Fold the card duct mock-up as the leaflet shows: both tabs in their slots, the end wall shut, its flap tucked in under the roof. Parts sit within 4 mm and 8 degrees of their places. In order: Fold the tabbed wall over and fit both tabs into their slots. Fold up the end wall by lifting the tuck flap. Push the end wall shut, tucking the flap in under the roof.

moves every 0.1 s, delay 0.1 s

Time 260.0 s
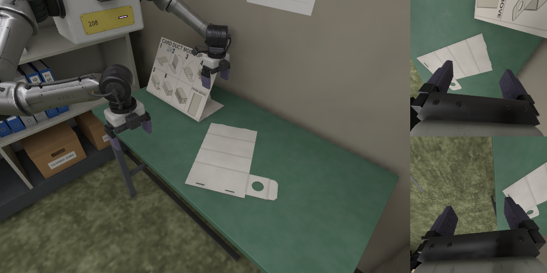C542 R449617378500600500572500570094e368578373 L514617463500600500571500570094e518601538

hold
R500497500 L500497500
R500490500e500491500 L500490500e500491500
R500482500e500482500 L500482500e500482500
R500476499e500477500 L501476499e500477500
R500475500e500477499 L500475500e501477499
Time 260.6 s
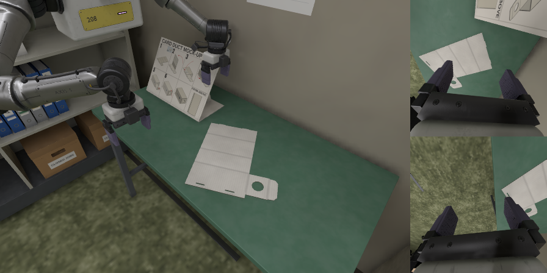C542 R449610378500600500572500570094e368572373 L514610463500600500572500570094e518595538

R500476500e500478499 L500476500e501478499
R500481500e500480500 L500481500e500480501
R500489500e500485501 L500489500e498484502
hold
hold
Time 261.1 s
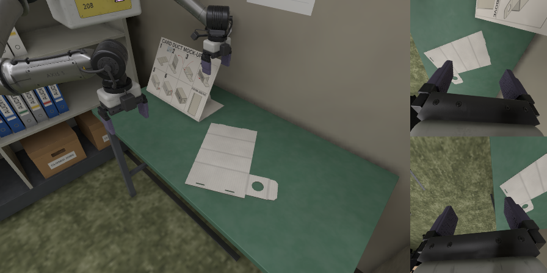C542 R449602378500600500572500570094e368563373 L514602463500600500572500570094e518586538

hold
hold
hold
B500497500
B500488499
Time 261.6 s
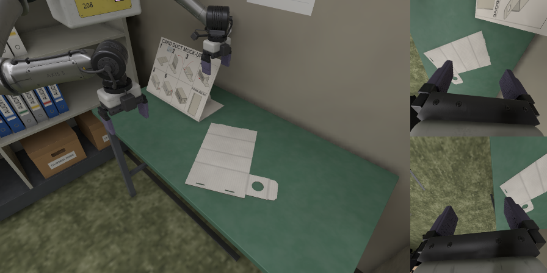C542 R449602378500600500572500570094e368563373 L514602463500600500571500570094e518586538

B500476498
B501463497
B501451496
B501443495
B502438495
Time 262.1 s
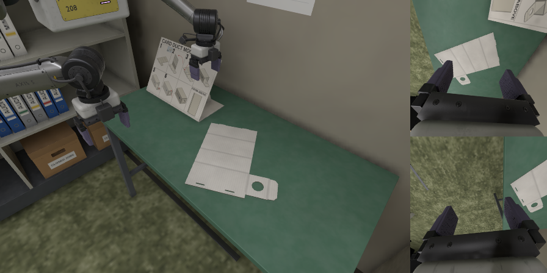C542 R433602363500600500572500569094e351563359 L498602446500600500572500569094e504586522

B502435495
B502436495
B502439495
B502445495
B502453496
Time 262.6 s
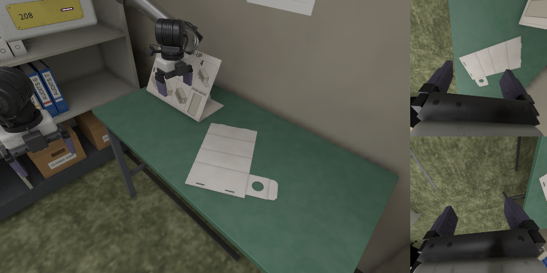C542 R407602338500600500574500568094e326563336 L474602420500600500574500568094e481586496

B502463497
B501476498
B500489499
hold
hold
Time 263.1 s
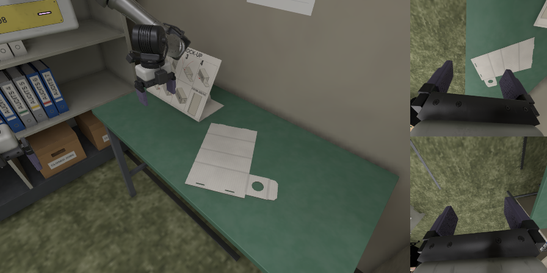C542 R398602330500600500574500567094e317563328 L466602412500600500574500567094e473586487

hold
hold
hold
hold
R500502499499498499500 L507502502501505499500e507491504
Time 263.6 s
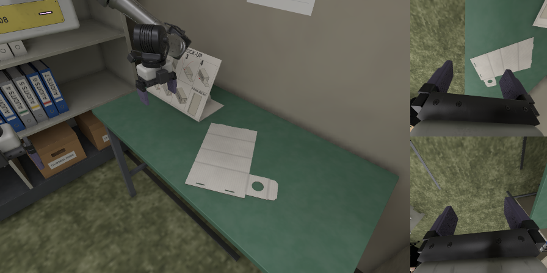C542 R398602330500600500574500567094e317563328 L466602412500600500574500567094e473586487

R499506498497495499500 L514504504503510498500e515480507
R498510498495492498500 L523505507505516497500e520472510
R498512497493489497500 L529507508506521497500e521467511
R497514496492486496500 L533508509506523496500e520465511
R498516495492485496500 L534508510506524496500e516469509
